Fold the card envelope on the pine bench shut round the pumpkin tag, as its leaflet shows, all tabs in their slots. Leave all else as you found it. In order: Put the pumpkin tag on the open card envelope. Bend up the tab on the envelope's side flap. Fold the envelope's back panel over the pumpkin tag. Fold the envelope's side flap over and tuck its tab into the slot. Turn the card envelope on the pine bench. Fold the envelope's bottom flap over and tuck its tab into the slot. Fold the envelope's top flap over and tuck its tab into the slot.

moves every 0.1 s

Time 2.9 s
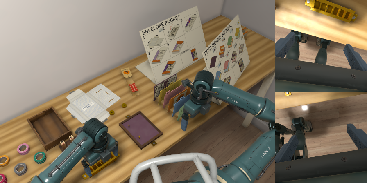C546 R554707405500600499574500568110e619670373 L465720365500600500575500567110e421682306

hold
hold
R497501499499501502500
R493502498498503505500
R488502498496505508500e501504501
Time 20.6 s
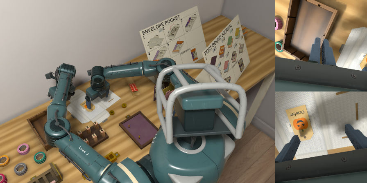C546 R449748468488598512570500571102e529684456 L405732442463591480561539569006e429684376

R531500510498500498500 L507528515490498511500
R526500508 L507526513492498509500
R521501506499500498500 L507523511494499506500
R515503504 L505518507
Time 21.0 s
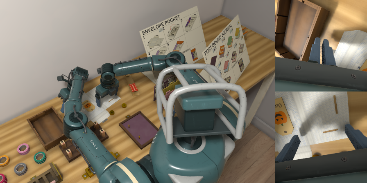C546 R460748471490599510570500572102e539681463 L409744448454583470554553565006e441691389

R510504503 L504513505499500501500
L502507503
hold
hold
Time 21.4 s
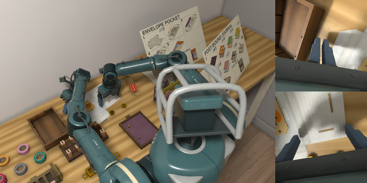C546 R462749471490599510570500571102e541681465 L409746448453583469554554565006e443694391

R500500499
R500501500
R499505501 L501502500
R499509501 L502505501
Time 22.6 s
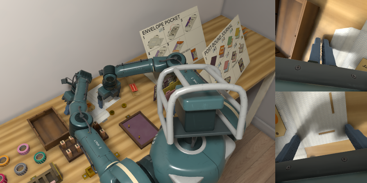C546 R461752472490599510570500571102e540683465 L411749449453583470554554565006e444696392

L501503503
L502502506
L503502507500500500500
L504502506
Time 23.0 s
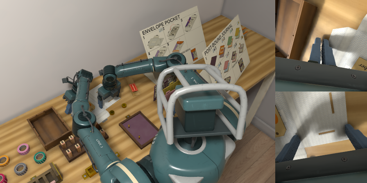C546 R461752472490599510570500571102e540683465 L411749451453583469553554565006e447696394

L502500504
L501499503
L501497502
L501497502
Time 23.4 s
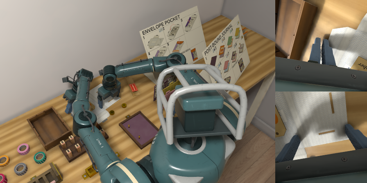C546 R461752472490599510570500571102e540683465 L412748451453583469553554565006e447696394

L499500500e497495499
L498502499501500498500
L496503497506501494500
L495504497511502490500
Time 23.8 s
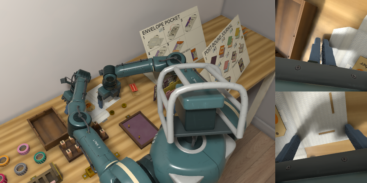C546 R461752472490599510570500571102e540683465 L411749450458587475557547567006e443694391

L495503498513502488500
L498503500513503487500
L499504500513503487500
L499504500513502487500e479501474
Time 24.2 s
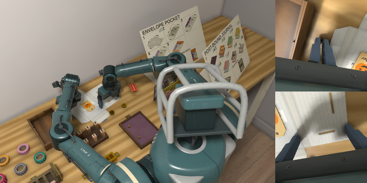C546 R461752472490599510570500571102e540683465 L410750449475597495566521572006e430694379

L499504501513502487500e481503476
Re500504500 L499504502512503488500e485506478
L500505502507502492500
L500506501
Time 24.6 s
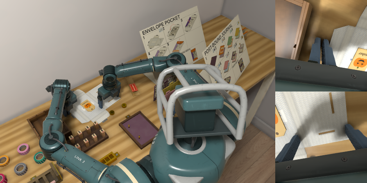C546 R461752472490599510570500571102e540683464 L410751450489599509570502572006e424696370

hold
L500505501
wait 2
L502504503
L503503504
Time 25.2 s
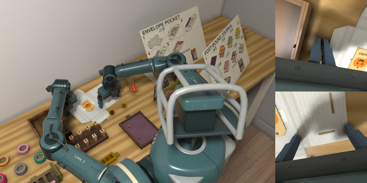C546 R461752472490599510570500571102e540683464 L410751450489599509570502572006e424696370

L504503506
L504503506
L503501504
L502499503
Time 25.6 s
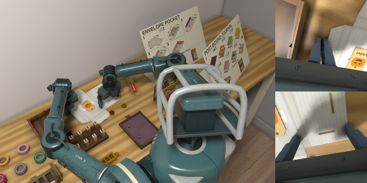C546 R461752472490599510570500571102e540683464 L411751451489599508570502572006e425696372

L502496503501500499500
L503493504
L504490505501500499500
L505489506
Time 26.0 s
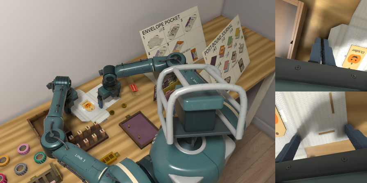C546 R461752472490599510570500571102e540683464 L412747452489599510570500572006e425694372

L507490508
L506492507
L498497500497500503500
L489504491493499506500
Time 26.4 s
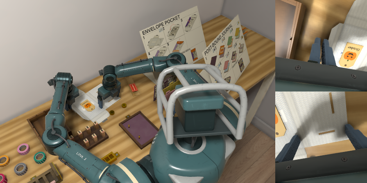C546 R461752472490599510570500571102e540683464 L412744452486599507569505572006e426693373

L487509487489498509500
L491511486487498512500
L502511485487497513500e507495510
L510509484487497512500e507495510
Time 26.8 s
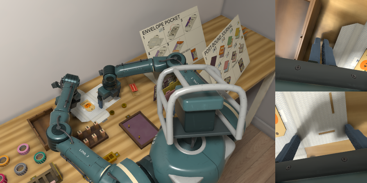C546 R461752472490599510570500571102e540683464 L411748445469594488563530571006e429692376

L512505489487498512500e510500512
L508503494489498511500e513500517
L504503498493498506500e510501512
hold
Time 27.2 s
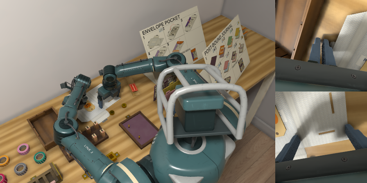C546 R461752472490599510570500571102e540683464 L414749442458587475557546568006e433691382

hold
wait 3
L499502501
L499503501
hold
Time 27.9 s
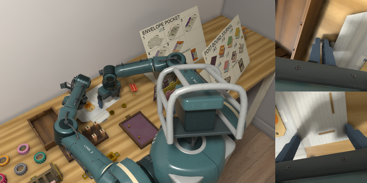C546 R461752472490599510570500571102e540683464 L414749443459588475557546568006e433692382

hold
L499501501
hold
L500501502499500501500
L501500503498500502500
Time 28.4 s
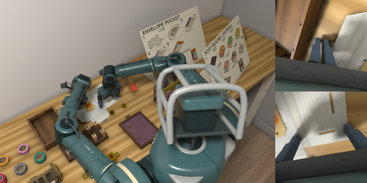C546 R461752472490599510570500571102e540683464 L414749443457587475556547568006e434692382

L502500503497500502500
L503500504
L504501505501500499500
L504501505503501497500
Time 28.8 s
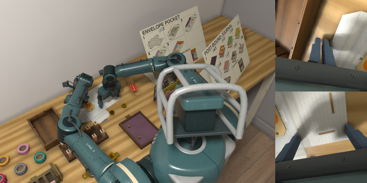C546 R461752472490599510570500571102e540683464 L415749444457586474556548567006e436692384

L503502504506501494500
L502502504509502491500
L500502502511502488500
L496500497512502487500
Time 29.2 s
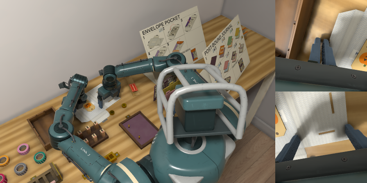C546 R461752472490599510570500571102e540683464 L416749445470595488564530571006e430692378

L494499496513503487500
L496499498513503488500
L499501501511502489500
L502503504509502491500
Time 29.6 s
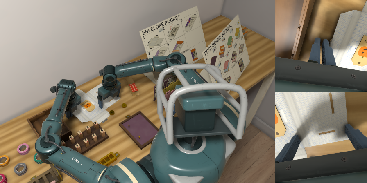C546 R461752472490599510570500571102e540683464 L415748444487599506570505572006e422694366

L504503506506501495500
L504504506502500498500
Re499504500 L504506505500500499500e502499504
L504506505
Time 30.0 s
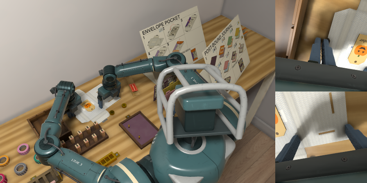C546 R461752472490599510570500571102e540682464 L417750446490599510570500571006e421695365

L504506506
L503506504501500499500
L501505502
hold
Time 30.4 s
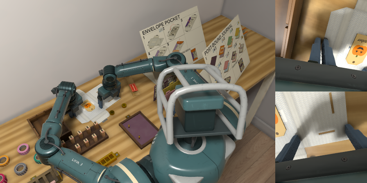C546 R461752472490599510570500571102e540682464 L418751447490599511570499571006e422696366

hold
L501502502505501494511
L502501503511503489500
L503501504512503487500
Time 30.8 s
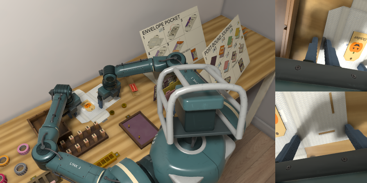C546 R461752472490599510570500571102e540682464 L418750448501598521571484569017e420698362

L502500504511502489500
L502501504508501492500
L501502503505501495500
hold
